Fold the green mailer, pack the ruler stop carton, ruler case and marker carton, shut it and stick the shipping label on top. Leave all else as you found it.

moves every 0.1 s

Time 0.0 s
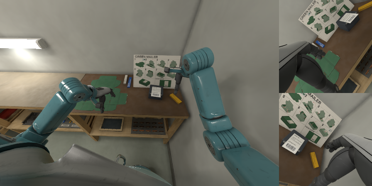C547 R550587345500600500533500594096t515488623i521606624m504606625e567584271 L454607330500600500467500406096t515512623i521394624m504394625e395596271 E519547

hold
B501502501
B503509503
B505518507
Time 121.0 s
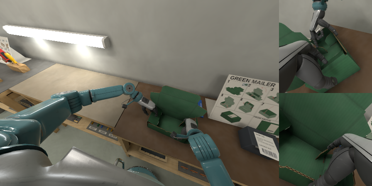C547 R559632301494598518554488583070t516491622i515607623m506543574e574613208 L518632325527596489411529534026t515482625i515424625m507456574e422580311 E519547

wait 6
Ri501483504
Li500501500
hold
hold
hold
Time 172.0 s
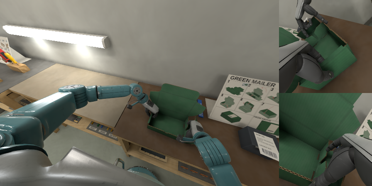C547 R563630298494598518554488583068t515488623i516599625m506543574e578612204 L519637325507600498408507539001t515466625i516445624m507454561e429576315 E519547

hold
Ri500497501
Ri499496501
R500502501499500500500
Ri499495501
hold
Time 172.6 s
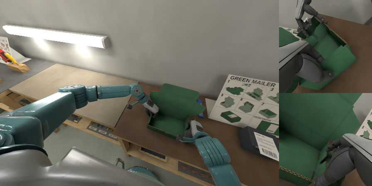C547 R563630298494598518554487584068t515488623i515597626m506543574e578612204 L519637325507600498408507539001t515466625i516445624m507454561e429576315 E519547

hold
Ri501497501
hold
hold
hold
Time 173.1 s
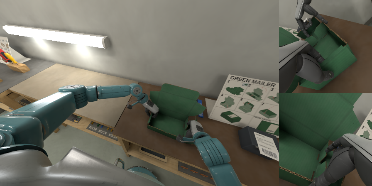C547 R563630298494598518554488584067t515488623i516596626m506543574e578612204 L519637325507600498408507539001t515466625i516445624m507454561e429576315 E519547

Rt501502501
Ri500499500
L499508498t502487495i501506497
Ri500500499 L499512498t502486495i501507497
L499515498t502484495i502509497
Ri500501500 L498518499t502483495
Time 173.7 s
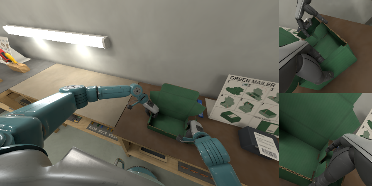C547 R563631298494598518554488584066t515488623i516596625m506543574e578612205 L519638325507600498408507539001t515466624i517447623m507454560e430576315 E519547

L498519499
Ri500499501 L498520499i501507497
R501502502i500498500 L498521499
Rt500499500i500498500
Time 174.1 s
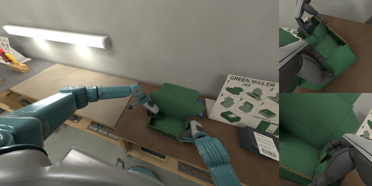C547 R563631298494598518554488584066t516489623i516596626m506543574e578612205 L520638326507600499408507539001t515467625i517448623m507454559e430576316 E519547

hold
hold
Ri500499501
hold
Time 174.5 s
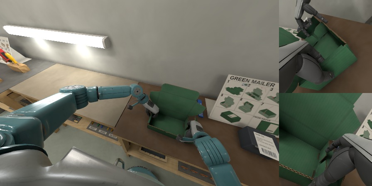C547 R563631298494598518554488584066t516488623i516595626m506543574e578612205 L520638326507600499408507539001t515467625i517448623m507455559e430576316 E519547

Ri500499500
Ri500500499
Ri500501499
Ri500502500
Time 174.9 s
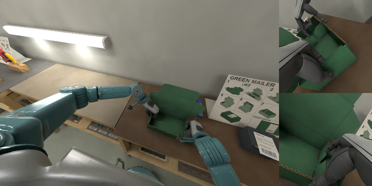C547 R564631298494598518554488584066t516488623i516595626m506543574e578612205 L520638326507600499408507539001t515467625i517448623m507455559e430576316 E519547

hold
Ri500501500
hold
Ri500501500
Ri500502500
hold
Ri500502499
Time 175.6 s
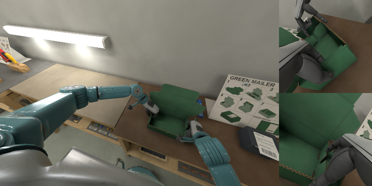C547 R563631298494598518554488584067t516488623i515596626m506543574e578612205 L520638326507600499408507539001t515467625i517448623m507455559e430576316 E519547

Ri500502499
Ri501503499
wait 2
Ri500501500
hold
Ri500499500
Ri500499500
hold
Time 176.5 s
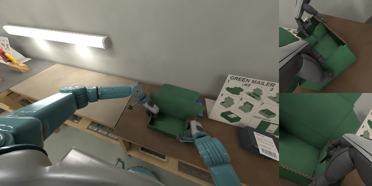C547 R564631298494598518554488584067t516488623i516598625m506543574e578612205 L520638326507600499408507539001t515467625i517448623m507455559e430576316 E519547

hold
Ri499499500
Ri499498500
hold
Ri500498501
Ri500497501
hold
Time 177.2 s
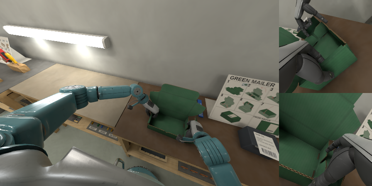C547 R563631298494598518554488584066t516488623i515596626m506543574e578612205 L520638326507600499408507539001t515467625i517448623m507455559e430576316 E519547

Ri501498500
Ri501500500
hold
hold
Ri500501500
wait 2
Ri500501500
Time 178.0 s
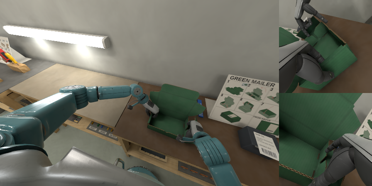C547 R563631298494598518554488584066t516488623i516595626m506543574e578612205 L520638326507600499408507539001t515467625i517448623m507455559e430576316 E519547

Ri500502500
hold
Ri500502499
Ri500502499
R501498502501500500500i500502499 L497519498t502479493i501509496
R502488503503500498500i500502499 L498517497i501510496
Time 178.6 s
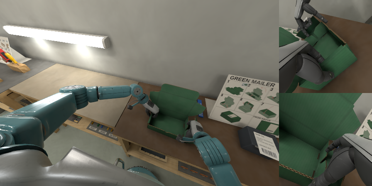C547 R563630298494598519554487583067t516488623i516597626m506543574e578612205 L519638326507600499408507539001t515467625i517448623m507455559e430576316 E519547

R503478502503501498500i500505499 L499516496
R500472499502501499500i500507499 Lt502479493
R499475497i500507499
R499487499
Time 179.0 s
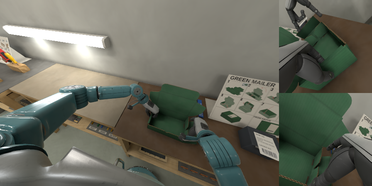C547 R564620298496597522554483582071t516488623i516604624m506543574e578612207 L520638325507600499408507539001t515467625i517448623m507455559e430576315 E519547

R500497501
hold
hold
R501501501
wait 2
R501500500
hold
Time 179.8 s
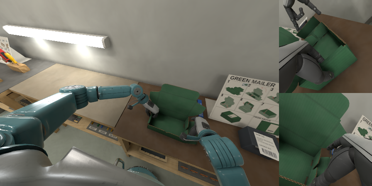C547 R564618297496597522554483582071t516488623i516605624m506543574e577612208 L520638325507600499408507539001t515467625i517448623m507455559e430576315 E519547

R501501501
hold
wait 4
R505482506501495499500t499509501i499495501e512496513
R512465511501490499500t499515501i499490501
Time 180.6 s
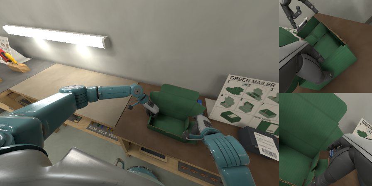C547 R565613299496597523550482585065t515492624i515601625m506543574e579612210 L520638325507600499408507539001t515467625i517448623m507454559e430576315 E519547

R522467511502488499500t500515501i500487501
R531478508502488499500t500512500
R537492507502488499500t500512500i500491499
R539503509502488499500t500514500i500489500
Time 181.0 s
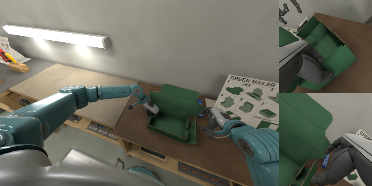C547 R578606302494597524534479592042t515509624i515588625m506543574e592606212 L520638325507600499408507539001t515467625i517448623m507454559e430576315 E519547

R537515509502489499500i500488500
R532523508502489499500t500504500i500494500
R521523505502492500500t500502500i500495500
R510519502502495500500t500497500i500499500
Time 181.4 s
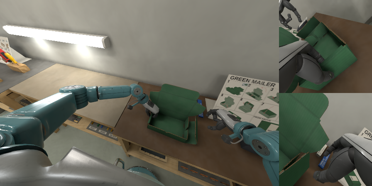C547 R589614304491596526520476595029t515516625i515578625m506543574e600600203 L519638325507600499408507539001t515467625i517448623m507454559e430576315 E519547

R503511500t500503499i500494499m500500499
Rt500501500i500498500m500500501
R500501501t500504500i500495500m500501500
Rt501511499i501490499m500500498
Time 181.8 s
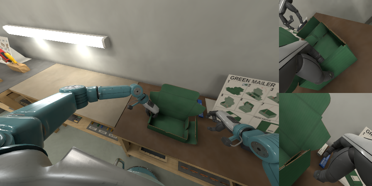C547 R589615304491596527519476595026t515518624i515574625m506544574e600600201 L520638325507600499408507539001t515467625i517448623m507454559e430576315 E519547

Rt500501500i500501500m500501500
Rt500498500i500503500m500500501
R500507497501501501500
R499519490505503503500
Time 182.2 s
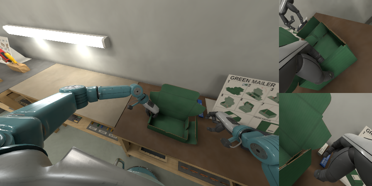C547 R589617303490595528520474594026t515519624i515575625m506544574e599600199 L520638325507600499408507539001t515467625i517448623m507454559e430576315 E519547

R498527484507504504500
R498529481508505505500
R497530486509506505500
R496532494511506505500
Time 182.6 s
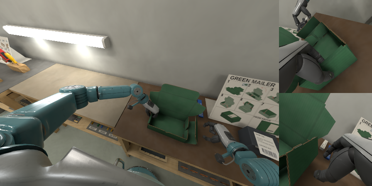C547 R587629296486590541530464588026t515518624i515575625m506544574e589603184 L520638325507600499408507539001t515467625i517448623m507454559e430576315 E519547

R494528500510505504500
R491519503508504503500
R488509505505502502500
R484502507503501501500
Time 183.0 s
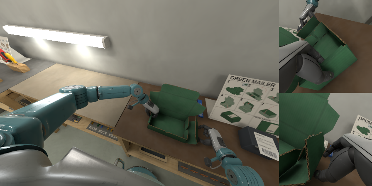C547 R583636298485584551535456583026t515518624i515575625m506544574e577606181 L520638325507600499408507539001t515467625i517448623m507454559e430576315 E519547

R484497508502500500500
R487494506502499499500
R491492505502498499500
R492492504502497499500
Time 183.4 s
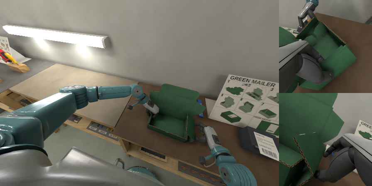C547 R578632300485583554533453582026t515518624i515576625m506544574e573608182 L520638325507600499408507539001t515467625i517448623m507455559e430576315 E519547

R491493505502495499500
R489494506502494499500
R489495506502494500500
R490496505502493500500
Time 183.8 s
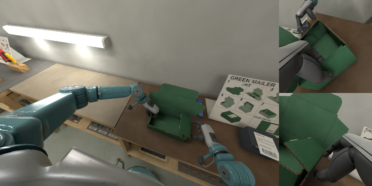C547 R573630302482581555526450583026t515518624i515575625m506544574e576608183 L519638325507600499408507539001t515467625i517448623m507455559e430576315 E519547

R493498504502495500500
R497500502501497500500
hold
R500501501500500500500
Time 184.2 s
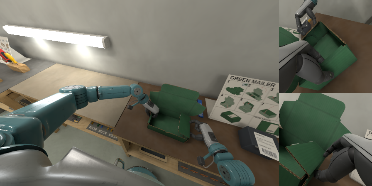C547 R571629302480581556522448583026t515518624i515575625m506544574e579607184 L520638325507600499408507539001t515467625i517448623m507455559e430576315 E519547

hold
hold
hold
R498499505500490498500
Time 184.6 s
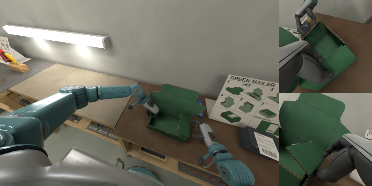C547 R571629303479581555521448583026t515518624i515575625m506544574e579607184 L520638325507600499408507539001t515467625i517448623m507455559e430576315 E519547

R496498507499479495500
R497498507499474494500
R497500507500473494500
R499500505500478495500
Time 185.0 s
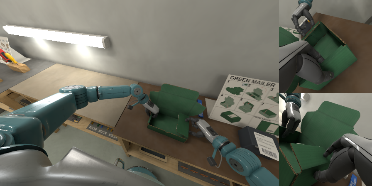C547 R568628305468583545484448584028t515517624i515575625m506544574e609591195 L520638325507600499408507539001t515467625i517448623m507455559e430576315 E519547

R502501503500487497500
R499501502501491499500
R498500502501491499500
R500500502500492499500
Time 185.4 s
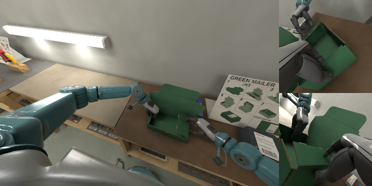C547 R568628305465584542471448580027t515517624i515575625m506544574e621576206 L520638325507600499408507539001t515467625i517448623m507455559e430576315 E519547

R499501502500493498500
R500502501500493498500t501502500
R501502502500492498500
R501501502500491498500t500502500
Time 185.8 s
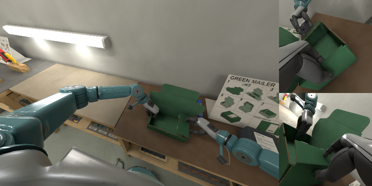C547 R568628306463584539461448576026t516518624i515575625m506544574e626564216 L520638325507600499408507539001t515467625i517448623m507455559e430576315 E519547

R498501502501486497500t500501500
R497501502502480496500t499500500
R498501502503476495500
R499502502504474495500e492484536
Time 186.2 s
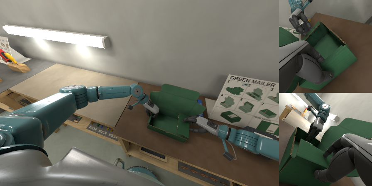C547 R567628306458585531438448559026t515518624i515575625m506544574e627553230 L520638325507600499408507539001t515467625i517448623m507454559e430576315 E519547

R499502501503474495500e491492529
R497504501500479494500
R496506502498485491500e492494520
R496507503496492489500e495493513
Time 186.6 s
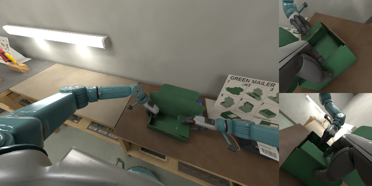C547 R566630305460590519419456539026t515518624i515575625m506544574e623550241 L520638325507600499408507539001t515467625i517448623m507454559e430576315 E519547

R497507503495498488500i499500500e496490511
R497507503495500489500e496489510
R498506503496500491500
hold
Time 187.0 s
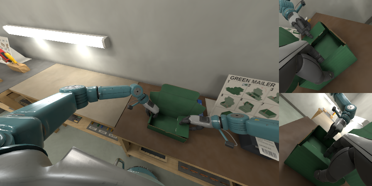C547 R565632306473596513414470541026t515518624i515575625m506544574e621546245 L520638325507600499408507539001t515467625i517448623m507454559e430576315 E519547

R500502501499500499500
Ri500500501
hold
Rt500503500
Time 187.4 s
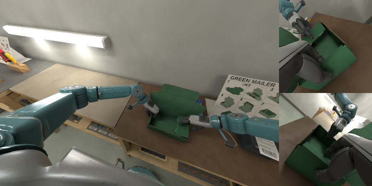C547 R565632306474596513413471541027t515518624i515576626m506544574e621545246 L520638325507600499408507539001t515467625i517448623m507454559e430576315 E519547

R501503501499500499500t500505500
R501505501499500498500i500500499
R502506501499500498500t501505499i501490498m500500499e500503499
R503506500499500498500i501489498m500500498e501504498
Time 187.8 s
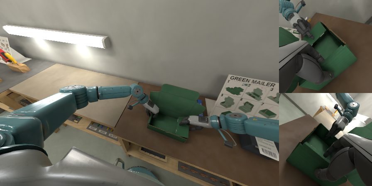C547 R566634306476596512413473541021t515522624i515573625m506544574e621545246 L520638325507600499408507539001t515467625i517448623m507454559e430576315 E519547

R503505500499500498500m500500497e500501500
R502505500499500498500t500504499e499499502 L498516497
R502504500498500498500t500505499i500495499m500500498e499499502
R503505500498500498500
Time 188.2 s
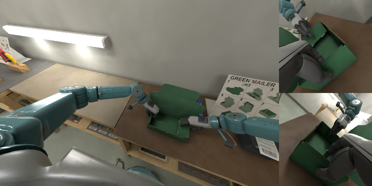C547 R567635305479597510412477542016t515525623i515569625m506544571e621545247 L520638325507600499408507539001t515467625i517448623m507454559e430576315 E519547

R504505500499500498500t501503500i501495500
R505505499499500498500
Re501502498
R504506499499501499500t500501500
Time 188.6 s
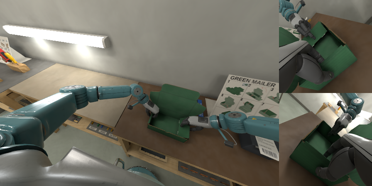C547 R567635305481598509412479542016t515527623i515570625m506544571e621545247 L520638325507600499408507539001t515467625i517448623m507454559e430576315 E519547

hold
hold
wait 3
R501499500501500503500i500495499
R498493502503500506500i500499500m500499500
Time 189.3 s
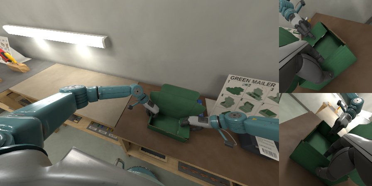C547 R567635305480598510412478542016t515526623i515570625m506544571e621545246 L520638325507600499408507539001t515467625i517448623m507454559e430576315 E519547

R497493503503500507500t500499500i500501500m500501500
R497495503t500499500i500503500
Rt500499500i500503500m500501500
R499500502500500501500t500499500i500503500
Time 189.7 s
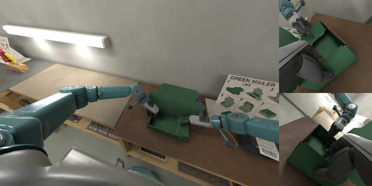C547 R566632306474596512413472541021t515523624i515572625m506545571e622547244 L519638325507600499408507539000t515467625i517448623m507455559e430576315 E519547

hold
hold
Ri500501500
Rt500502499
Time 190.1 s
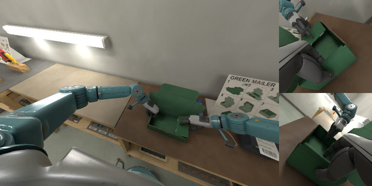C547 R565632306474596512414471541023t515521624i515574626m506545571e622547244 L519638325507600499408507539000t515467625i517448623m507455559e430576315 E519547

R501502501t500504500i500496500m500499503
R501503500500500499500t501511499i501488498m500499501
R502504500499500498500t501507500i501491499m500499498
R502504500498500497500t501507499
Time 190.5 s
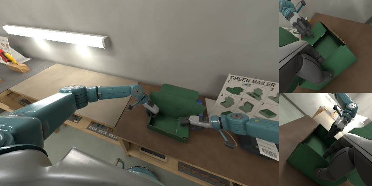C547 R566633305475596512413472541016t515525624i516568625m506544572e622547244 L519638325507600499408507539001t515467625i517448623m507455559e430576315 E519547

R502503501498500496500t501507499
R501503501497500494500i500496499
R501503501497500494500t501507499i500495499m500500499
R502503500497500494500t500507499i500493499
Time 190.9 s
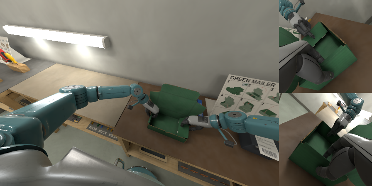C547 R567634305482598509411480542012t515528624i516567625m506544569e620543247 L520638325507600499408507539001t515467625i517448623m507454559e430576315 E519547

R502502500497500494500t501508498i501493498m500500498e496490507
R502502500497500494500t501509498i501492498
R502502500497500495500t501509498i501490498m500500498
R503502500497500496500t501508498i501490498e497493504
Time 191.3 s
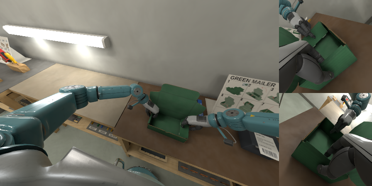C547 R568635304491599505410490543005t515534623i516564624m507544567e618539251 L520638325507600499408507539001t515467625i517448623m507454559e430576315 E519547

R503501500498500496500t501507498i501489497m500501498
R504501500t502509498i502486496
R504501500i502485495m500501498
Rt501509497i502483495
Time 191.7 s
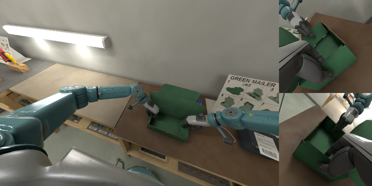C547 R569635304494600503410493543003t515537623i516565625m507545565e618537252 L520638325507600499408507539001t515467625i517448623m507454559e430576315 E519547

Rt501509497i502482494m500500498
hold
hold
R501504500
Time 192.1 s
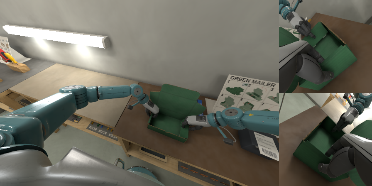C547 R568635304494600503410493543002t515537622i515564625m507545563e618537252 L520638325507600499408507539001t515467625i517448623m507454559e430576315 E519547

R500507500
R499509499t502509497
R500512498
R500514497t502511497
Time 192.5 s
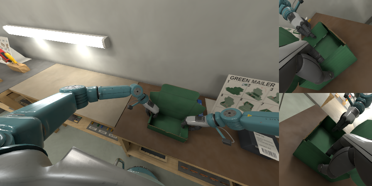C547 R568636305494600504410493543002t515536623i516561624m507545563e618539252 L520638326507600499408507539001t515467625i517448623m507454559e430576316 E519547

R500515496i502486496
R500515496
R500517495
hold
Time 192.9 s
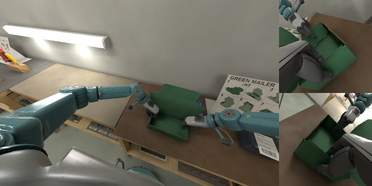C547 R568637305494600505410493543003t515535623i516559623m507546561e618539252 L520638326507600499408507539001t515467625i517448623m507454560e431576316 E519547

hold
hold
Rt503521492i503482493
Rt504523490i504480491
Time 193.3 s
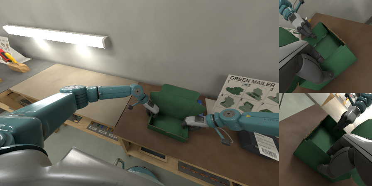C547 R568637305495600504410493543002t515535623i516558623m507546561e618539253 L520638326507600499408507539001t515467625i517448623m507454560e431576316 E519547

Rt503525490i504478491
hold
R500517495t503525490
R500518494
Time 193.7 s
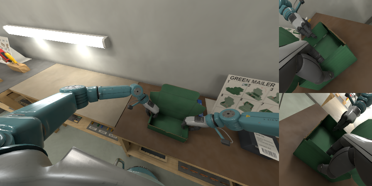C547 R568637305495600505410494543002t515535623i517557623m506546561e617539253 L520638326507600499408507539001t515467625i517448623m507454560e431576316 E519547

R500519494
R500520494
hold
hold
hold
